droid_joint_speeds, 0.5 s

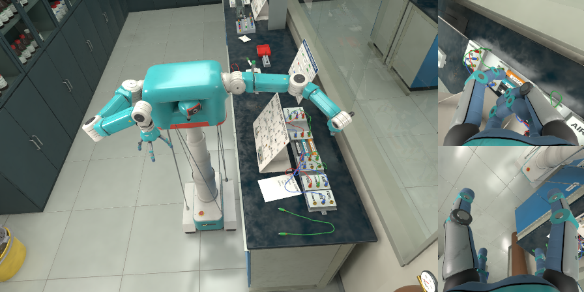R joints 86 40 -46 102 99 -115 -8, 401 -120 1290, 0 0 -100, 0 100 0, 126, tips 0 -73 123, 72 0 123, 0 72 123, -72 0 123. L joints 6 88 -18 59 -111 105 41, 167 791 1090, -59 15 -79, 31 95 -5, 0, tips 0 -17 96, 20 0 123, 0 17 68, -20 0 123. Torso joints 614. Base. Camera 1268 228 2226, -67 -5 -74, 3 100 -8

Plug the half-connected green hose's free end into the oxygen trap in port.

[0.00, 0.00, 0.00, 0.00, 0.00, 0.00, 0.00, 0.00, 0.000, 0.000, 0.000, 0.000, 0.000, 0.000, 0.000, 0.000, 0.000, 0.000, 0.000, 0.000, -0.34, 0.06, 0.01, 0.14, 0.32, -0.04, -0.87, 1.00, 0.000, 0.000, 0.000, 0.000, 0.000, 0.000, 0.000, 0.000, 0.000, 0.000, 0.000, 0.000, 0.000, 0.000, 0.000, 0.000]
